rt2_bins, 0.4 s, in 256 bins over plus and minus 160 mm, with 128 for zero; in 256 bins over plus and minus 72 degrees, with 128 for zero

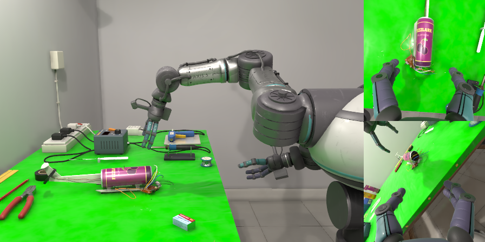R 225 200 69, 27 90 -34, 67 -43 -60, 58, tips 0 -35 96, 8 34 97, -8 34 97. L 271 464 144, 7 36 -93, 98 17 14, 76, tips 0 44 96, 8 -43 97, -8 -43 97. Camera -590 366 370, 98 0 -20, 0 -100 -1

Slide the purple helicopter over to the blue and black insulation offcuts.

0 128 128 107 128 128 128 76 128 128 128 128 128 128 128 128 128 128 128 106 128 128 128 21 128 128 128 128 128 128 128 128 128
